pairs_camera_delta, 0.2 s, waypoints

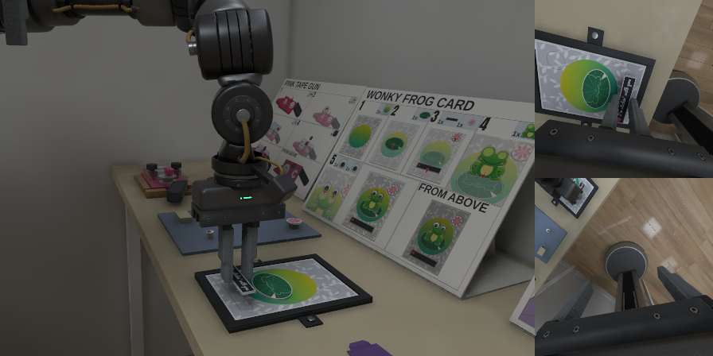R -287 -145 443, -4 97 24, -16 23 -96, 110. L -40 121 598, -4 97 24, -91 6 -41, 17. Base. Camera 306, 4 -97 -24

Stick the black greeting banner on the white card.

R: position x=+0 y=+0 z=+0 | L: position x=-1 y=+3 z=+1 rotation rx=+0.0 ry=+0.1 rz=-0.2 grip=-5 | base forward=+0 left=+0 turn_left=+0.0
